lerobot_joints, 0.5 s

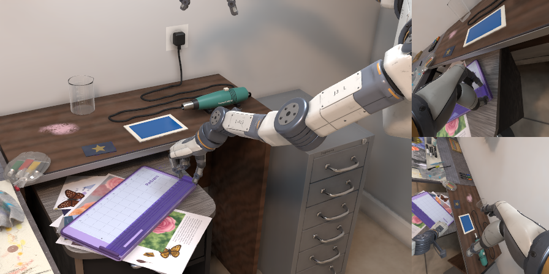R joints 90 35 -61 99 -118 99 -127, 510 -115 459, 0 0 -100, 100 0 0, 96, tips 15 -12 123, 21 106 124, 4 106 125, -13 107 122, -28 104 102. L joints 45 -5 -70 40 14 -41 50, 533 -50 33, 1 1 -100, -97 23 -1, 16, tips 15 -24 124, 15 -65 125, 6 -45 63, -10 -42 56, -22 -42 51. Torso joints 586. Camera 211 1093 827, 20 -84 -50, -97 -26 4
{"right_j1.pos": 90.5, "right_j2.pos": 35.3, "right_j3.pos": -61.3, "right_j4.pos": 98.6, "right_j5.pos": -118.2, "right_j6.pos": 98.9, "right_j7.pos": -126.5, "right_grip.pos": 100, "right_thumb_x.pos": 14.9, "right_thumb_y.pos": -12.0, "right_thumb_z.pos": 123.1, "right_index_x.pos": 21.1, "right_index_y.pos": 105.6, "right_index_z.pos": 124.2, "right_middle_x.pos": 3.9, "right_middle_y.pos": 106.3, "right_middle_z.pos": 125.3, "right_ring_x.pos": -12.6, "right_ring_y.pos": 106.7, "right_ring_z.pos": 121.6, "right_little_x.pos": -28.2, "right_little_y.pos": 104.3, "right_little_z.pos": 102.2, "left_j1.pos": 45.3, "left_j2.pos": -4.6, "left_j3.pos": -70.4, "left_j4.pos": 39.6, "left_j5.pos": 13.7, "left_j6.pos": -40.7, "left_j7.pos": 49.7, "left_grip.pos": 17, "left_thumb_x.pos": 15.2, "left_thumb_y.pos": -23.6, "left_thumb_z.pos": 124.3, "left_index_x.pos": 15.0, "left_index_y.pos": -64.9, "left_index_z.pos": 125.2, "left_middle_x.pos": 6.2, "left_middle_y.pos": -44.8, "left_middle_z.pos": 63.1, "left_ring_x.pos": -10.0, "left_ring_y.pos": -42.5, "left_ring_z.pos": 56.0, "left_little_x.pos": -21.8, "left_little_y.pos": -42.0, "left_little_z.pos": 51.0, "t1.pos": 585.8}

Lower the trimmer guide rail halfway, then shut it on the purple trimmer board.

{"right_j1.pos": 90.5, "right_j2.pos": 35.3, "right_j3.pos": -61.4, "right_j4.pos": 98.6, "right_j5.pos": -118.3, "right_j6.pos": 98.9, "right_j7.pos": -126.5, "right_grip.pos": 100, "right_thumb_x.pos": 14.9, "right_thumb_y.pos": -12.0, "right_thumb_z.pos": 123.1, "right_index_x.pos": 21.1, "right_index_y.pos": 105.6, "right_index_z.pos": 124.3, "right_middle_x.pos": 3.9, "right_middle_y.pos": 106.3, "right_middle_z.pos": 125.3, "right_ring_x.pos": -12.6, "right_ring_y.pos": 106.7, "right_ring_z.pos": 121.6, "right_little_x.pos": -28.2, "right_little_y.pos": 104.3, "right_little_z.pos": 102.2, "left_j1.pos": 46.5, "left_j2.pos": -5.2, "left_j3.pos": -74.1, "left_j4.pos": 37.4, "left_j5.pos": 16.1, "left_j6.pos": -39.0, "left_j7.pos": 51.3, "left_grip.pos": 1, "left_thumb_x.pos": 14.2, "left_thumb_y.pos": -38.5, "left_thumb_z.pos": 120.3, "left_index_x.pos": 18.1, "left_index_y.pos": -49.9, "left_index_z.pos": 120.3, "left_middle_x.pos": 6.2, "left_middle_y.pos": -44.9, "left_middle_z.pos": 63.0, "left_ring_x.pos": -10.1, "left_ring_y.pos": -42.0, "left_ring_z.pos": 56.5, "left_little_x.pos": -21.5, "left_little_y.pos": -42.0, "left_little_z.pos": 51.0, "t1.pos": 586.0}
